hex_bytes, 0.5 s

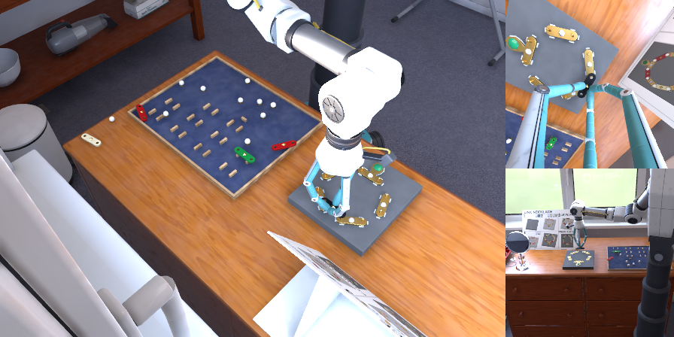R 137 775 526, 0 100 -1, -70 -1 -72, 6, tips 0 -17 199, 4 3 199, -5 3 199. Base. Camera 837, -2 78 63, 100 3 0

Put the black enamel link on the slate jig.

7F47DF8AB88F83E7E5F76800800800800800800800800800800800800
